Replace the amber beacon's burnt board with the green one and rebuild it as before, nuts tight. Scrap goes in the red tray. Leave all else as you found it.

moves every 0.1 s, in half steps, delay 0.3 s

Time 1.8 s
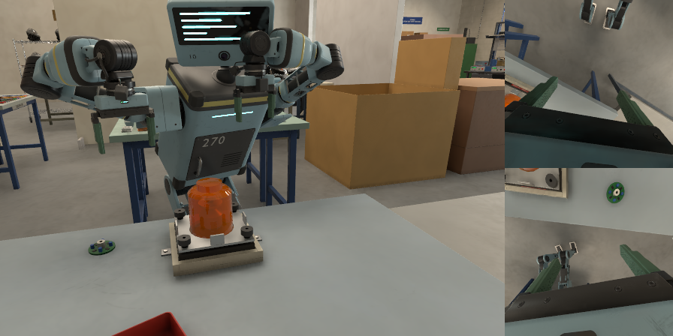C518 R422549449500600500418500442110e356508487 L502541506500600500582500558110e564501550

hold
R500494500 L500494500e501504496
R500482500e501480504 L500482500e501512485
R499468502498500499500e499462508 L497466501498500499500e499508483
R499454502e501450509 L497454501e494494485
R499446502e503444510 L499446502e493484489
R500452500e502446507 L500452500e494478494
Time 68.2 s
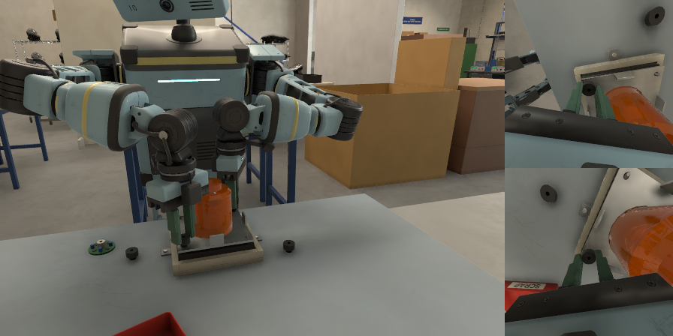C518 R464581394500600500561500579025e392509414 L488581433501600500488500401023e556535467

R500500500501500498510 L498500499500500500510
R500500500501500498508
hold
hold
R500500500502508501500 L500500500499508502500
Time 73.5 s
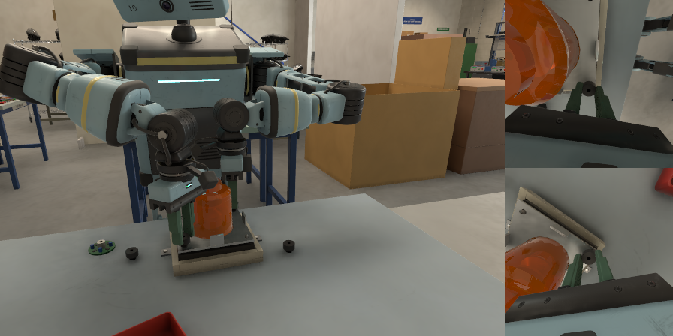C518 R464581394500600500466500406025e393504414 L488581433500600500482500598023e558525465

R500500500499384497500 L498498499500384500500
R500500500499386497500e494506500 L498498499500386500500
R500500500498384499500 L498498499500386500500
R500500500498384499500 L498498499500386500500
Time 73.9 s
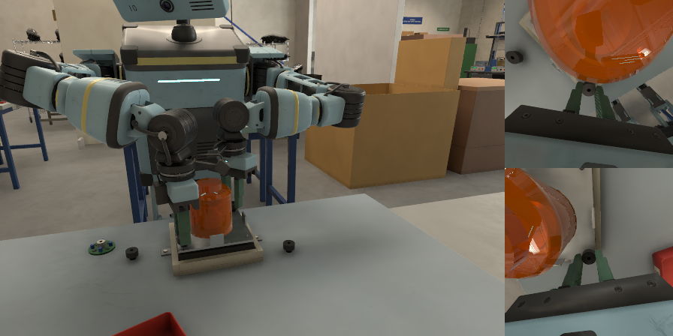C518 R464581394500600500551500414025e393505414 L488581433501600500412500548023e557527466

R500500500499386497500e496504499 L498498499500386500500
R500500500499386497500 L498498499500384500500
R500500500499386497500 L498498499502384501500
R500500500499392497500e496504501 L498498499501392503500e499508504
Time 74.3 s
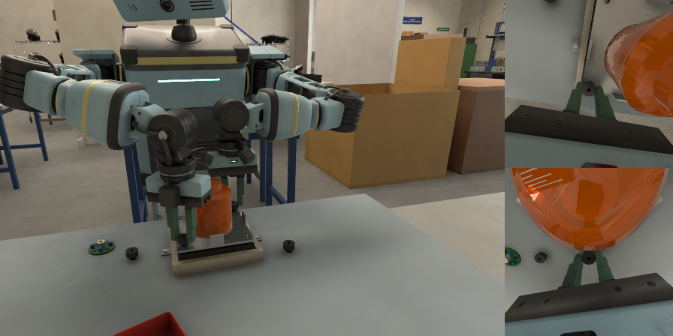C518 R464581394500600500598500482025e392508414 L488581433501600500406501466023e557530466

R500500500499406497500 L498498499500406500500
R500500500501430498500 L498498499500430500500
R500500500501464498500 L498498499500464500500
hold
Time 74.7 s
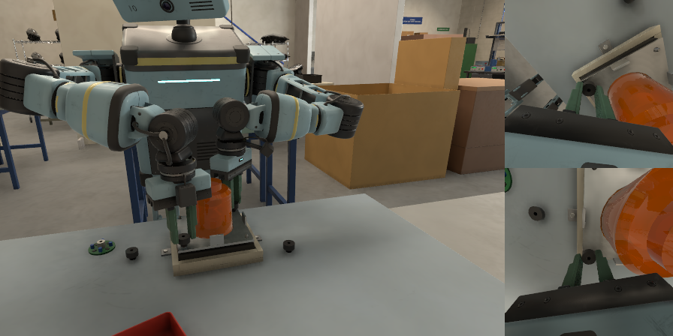C518 R464581394500600500579500561025e392508414 L488581433500600500463500407023e557533467

hold
R500500500501500498510 L498498499499502502510
R500500500501500498508
L500500500500500500500
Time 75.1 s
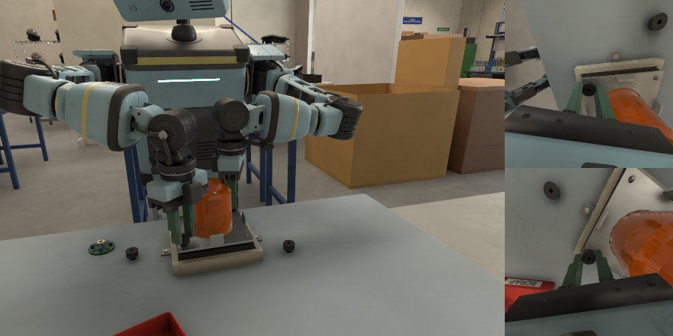C518 R464581394500600500556500583025e392509414 L488581433501600500495500400023e556534467

R500500500
R500500500500502500500 L500500500500502500500
R500500500500526500500 L500500500500526500500
R500500500502556501500e502494501 L500500500500558500500
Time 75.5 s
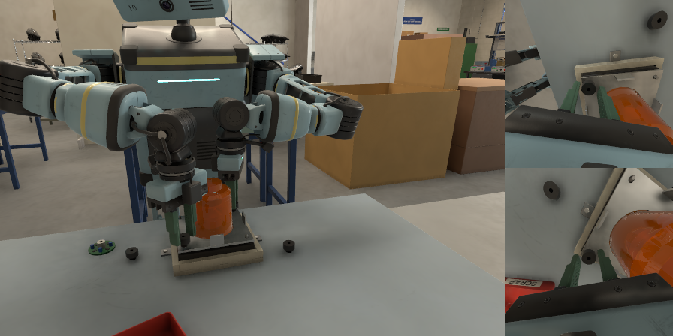C518 R464581394501600500556500583033e392509414 L488581433500600500494500400033e556534467

R500500500502584501500 L500500500500586500500
R500498500500604500500e502490501 L502500501500604500500
R500500500500614500500 L500500500500612500500
R500498500502616501500e504494499 L500500500500614500500
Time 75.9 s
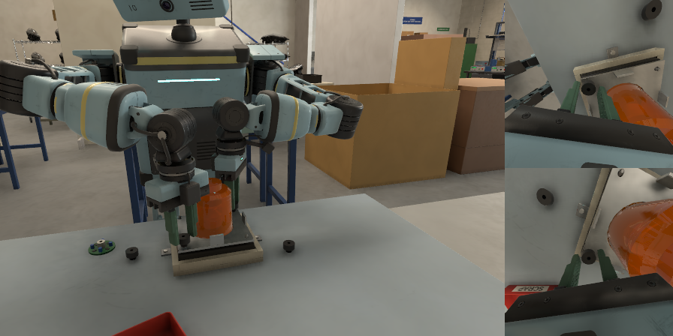C518 R464581394501600500571499570033e392509414 L488581433500600500474500403033e556534467

R500502500502614501500 L500500500500614500500
R500500500501614503500e504490501 L500500500499614502500
R500500500502614501500 L500500500499614502500
R500498500500614500500e504488501 L502500501498616499500
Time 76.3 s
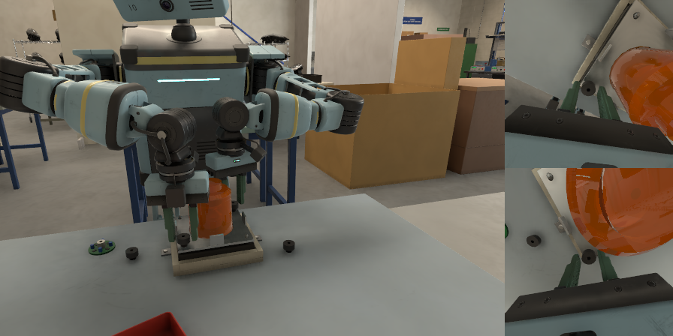C518 R464581394501600500600499508033e392507414 L488581433500600501418501443033e557531466

R500500500500616500500 L500500500498616499500
R500498500502618501500e506490500 L500498500500618500500
R499502502502620501500 L500500500500620500500
R500500500502620501500e504488501 L500500500499620502500
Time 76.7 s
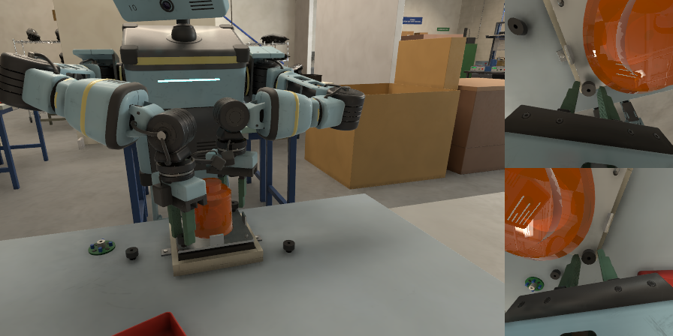C518 R464581394501600500564500423033e392506414 L488581433500600500406500535033e557528466

R500498500502618501500 L500500500500618500500
R500498500502618501500e506486502 L500500500500618500500
R500502500501616503500 L500500500500616500500
R501500498500616500500e506486502 L500500500500616500500e503484499
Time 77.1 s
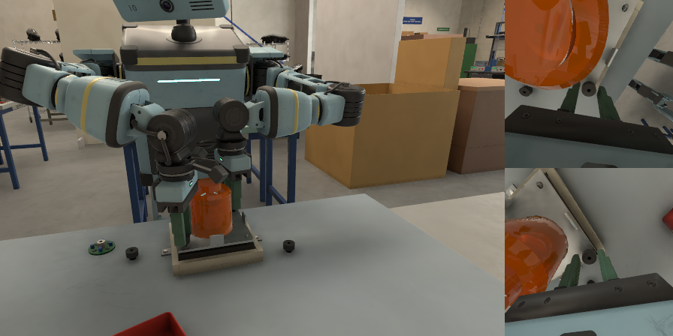C518 R464581394501600500481500402033e393504414 L488581433500600500467500594033e557525466

R500500500500616500500 L500500500500614500500
R500498500502614501500e506486502 L500500500500614500500
R499502502502614501500 L500500500500614500500
R500500500500614500500e505482504 L500500500499614502500
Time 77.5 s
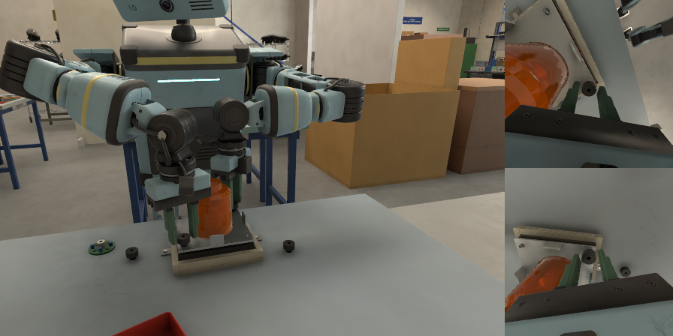C518 R464581394500600500413500451033e394501415 L488581433500600500551500586033e557523465

R500500500500614500500 L500498500499614502500
R500500500502614501500 L500500500500614500500
R500500500502614501500e511484504 L500502500500614500500
R500498500500600500500 L500500500500600500500
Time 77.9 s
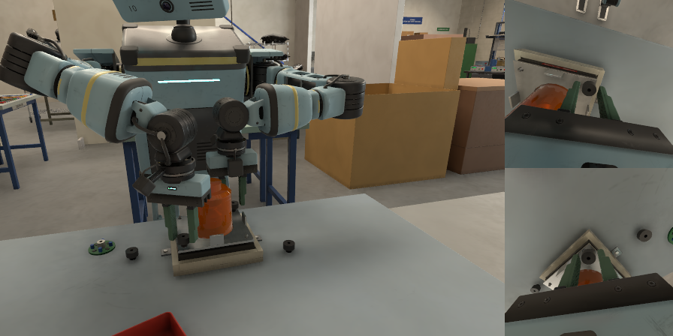C518 R464581394501600500406500534033e396498415 L488581433500600500598500518033e558521465

R500500500500582500467 L502500501498582499467
R498500499500550500500 L500500500500550500500
R500500500 L500500500500518500500
hold
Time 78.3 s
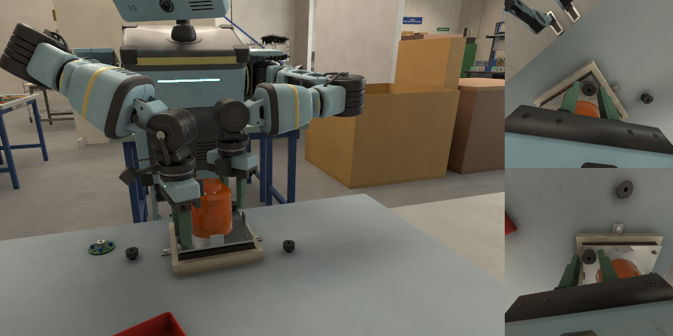C518 R464580394501600500460500591033e397495416 L488581433500600501581500442033e558520465

R500500500500496500500 L500500500500496500500
R500500500500472500500 L500500500500472500500e498494499
R500500500500440500500 L500500500500440500500
R500500500500412500500e494508498 L500500500500412500500
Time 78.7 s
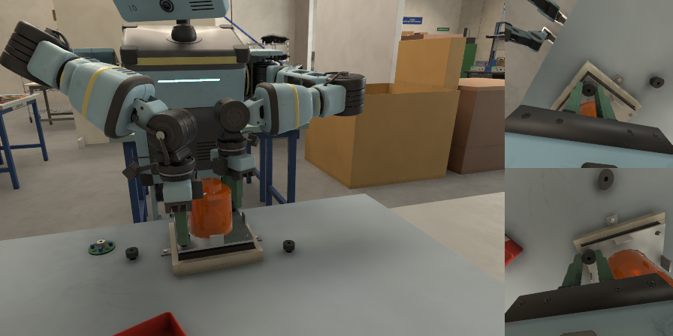C518 R464581394501600500481500598025e398494416 L488581433500600500566500425024e558519465

R500500500500396500500 L500500500500396500500
R500500500498388499500 L500500500501388498500
R500500500498386499500e491514497 L500500500501386498500
R500500500498386499500 L500500500500386500500
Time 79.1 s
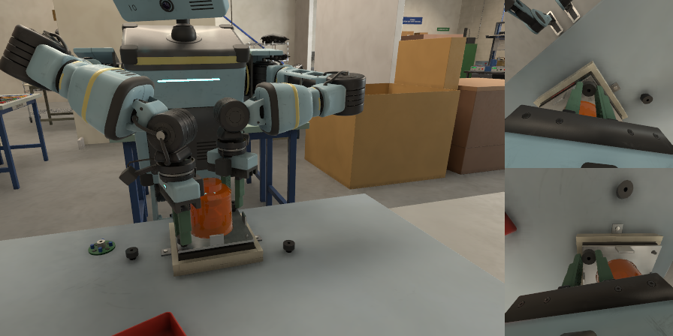C518 R464581394501600500444500583025e397496416 L488581433500600500590500457024e558519465

R500500500499386497500e492510497 L500500500500386500500e500504500
R500500500499386497500 L500500500502386501500
R500500500499384497500 L500500500502384501500
R500500500501386498500e492510499 L500500500500384500500
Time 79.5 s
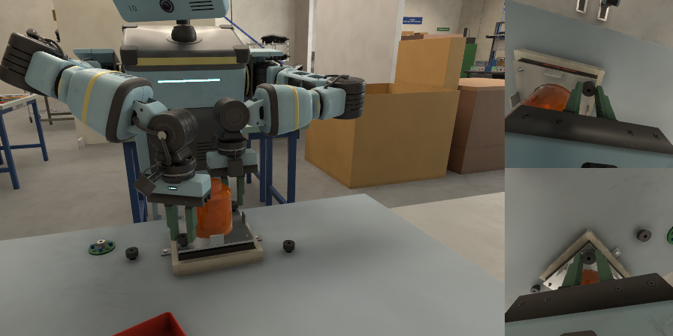C518 R464581394500600500401500513025e395499415 L488581433500600500592500538024e558522465

R500500500501386498500 L500500500501386498500
R500500500501384498500 L500500500503384499500
R500500500501382498500e494510498 L500500500502382501500
R500500500501380498500 L500500500500380500500
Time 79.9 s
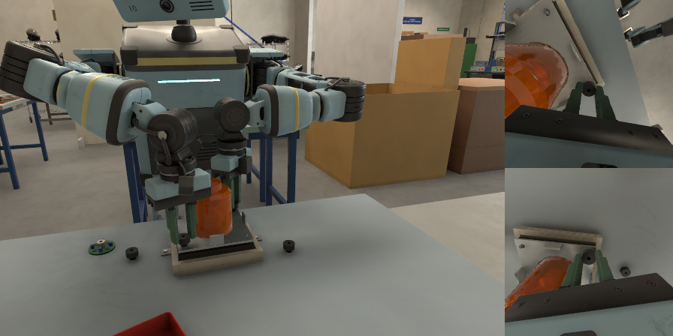C518 R464581394500600500425500434025e394502415 L488581433500600500532500595024e558523465

R500500500499380497500 L500500500500380500500e499506502
R500500500499380497500 L500500500502380501500
R500500500498382499500e498506499 L500500500502382501500
R500500500498386499500 L500500500500386500500
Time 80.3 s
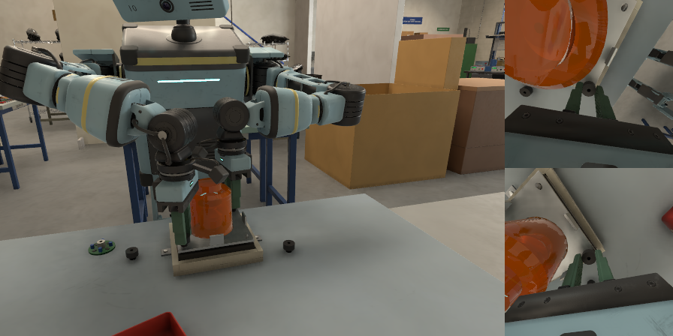C518 R464581394500600500502500400025e393504414 L488581433500600500447500585024e557526466

R500500500500386500500 L500500500500386500500
R500500500500386500500e500506500 L498500499500386500500
R500500500498386499500 L498500499503386499500
R500498500498384499500e498502499 L500498500500386500500
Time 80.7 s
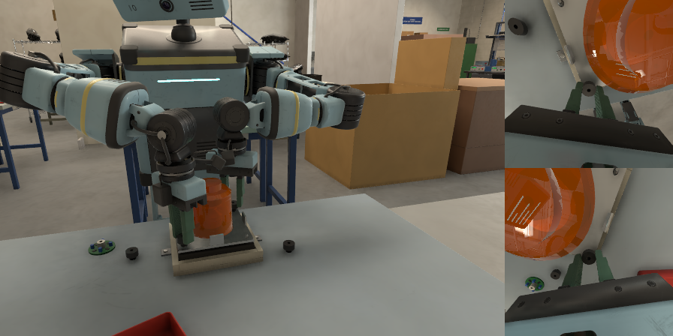C518 R464580394501600500578499438025e392506414 L488581433500600500401500514024e557528466

R500498500498384499500 L500498500500386500500e499510502
R500496500498388499500 L500496500500388500500
R500496500500402500500 L498496499500400500500
R500500500500422500500 L498500499502420501500
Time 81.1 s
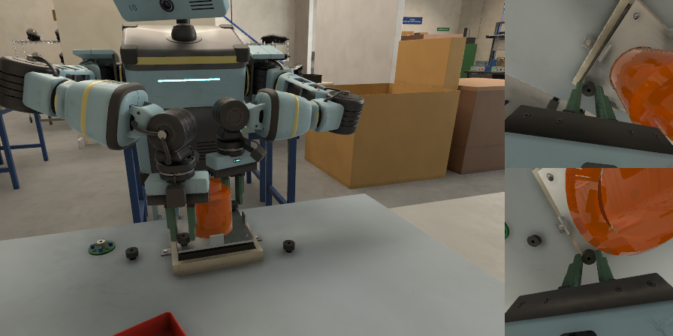C518 R464580394500600500598500518025e392508414 L488581433500600500424500435024e557531466

R500498500500454500500e500498500 L500498500500454500500
R500500500500484500500
L500500500500498500500
hold
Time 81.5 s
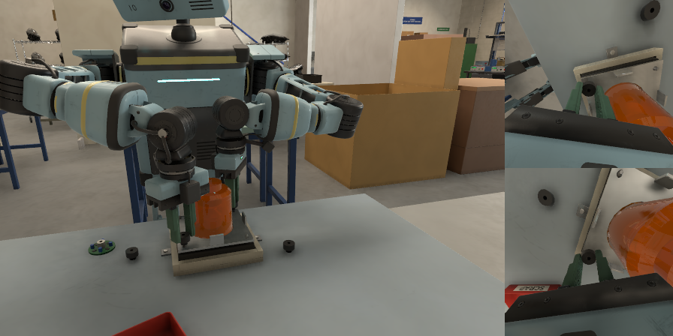C518 R464580394500600500562500579025e392509414 L488580433500600500487500401024e556534467

R500496500 L500496500
R498478499500504500500 L500482500500502500500
R496460499500514500500 L504468499500508500500
R485464495500548500500 L516464497500534500500
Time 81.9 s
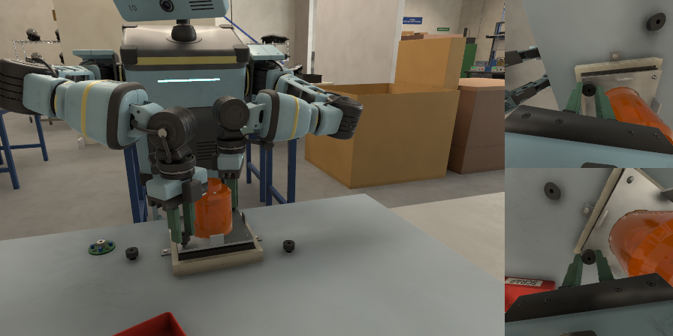C518 R464580394500600500556500583025e392509414 L488580433500600500494500400024e556534467

R475480492502586501500e478480501 L530472491500564500500e523464508
R470496490502606501500e476484502 L542490489500584500500e533454513
R470510490500610500500e477494501 L546510488500594500500e533468520
R470518490500610500500e475502500 L546520488500598500500e530490523
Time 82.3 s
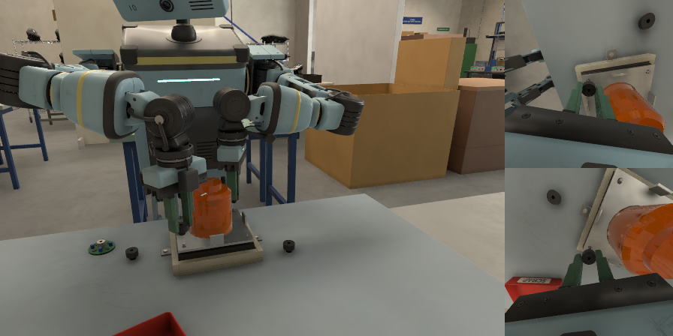C518 R463574393500600500569500573025e390506414 L489574433500600500483500401024e557531467

R468518489502610501500e477500501 L547520486500598500500e526498522
R468518489502610501500e478500501 L547518486498598499500e526498524
R470518490502610501500e478500501 L546518488498598499500e524498523
R468518489501612503500e480500502 L546520488500600500500e522498522
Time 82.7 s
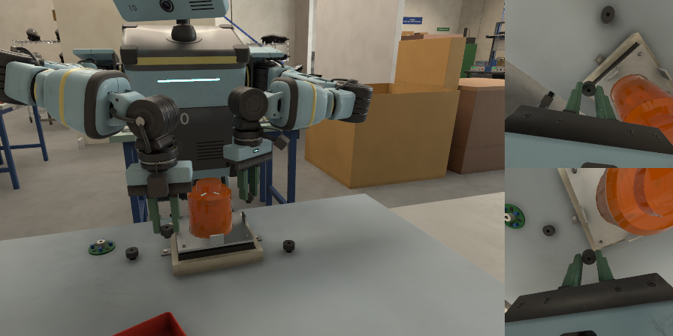C518 R456575391501600500600499501025e385504414 L499575431500600501425500434024e564525471

R468518489501612503500e480502502 L547522486500600500500
R468518487500612500500e478500503 L545524486499596502500e518510523
R470524490500612500500e480504504 L542530489500590500500e516516522
R475538492500590500500e489510501 L530540491498566499500
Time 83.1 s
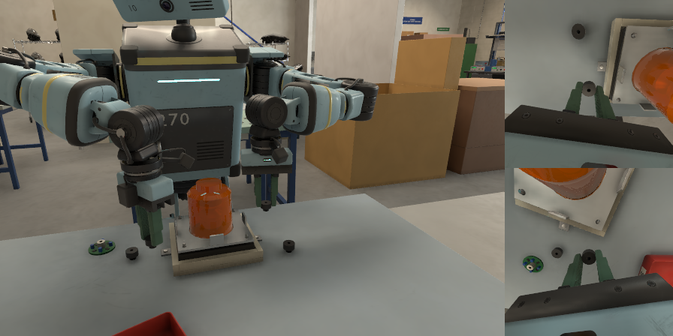C518 R449579388500600501568500427025e380504415 L509579428500600501400500501024e569524475

R484556497502554501500 L514552496498534499500
R494554498500522500500 L504546499
R500538500 L500532500
R500518500 L499516502
